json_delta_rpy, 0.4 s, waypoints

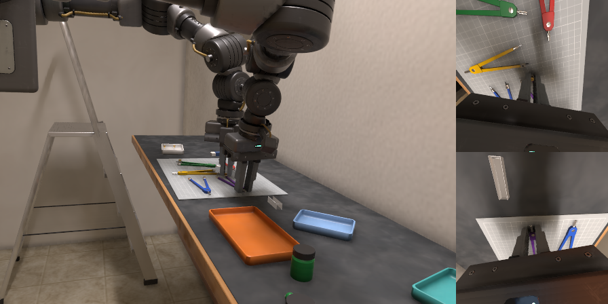R 532 -142 17, 0 19 -98, -100 0 0, 15. L 547 -36 23, -1 0 -100, 78 -63 0, 7. Base. Camera 105 -786 257, 50 84 -21, 87 -50 6

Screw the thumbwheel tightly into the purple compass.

{"right": {"position": {"x": -0.3, "y": -0.4, "z": -0.2}, "rotation": {"roll": -0.1, "pitch": 0.0, "yaw": 0.2}, "grip": 0.07}, "left": {"position": {"x": 0.2, "y": -0.3, "z": -0.4}, "rotation": {"roll": 0.1, "pitch": -0.3, "yaw": -58.0}, "grip": 0.00}}
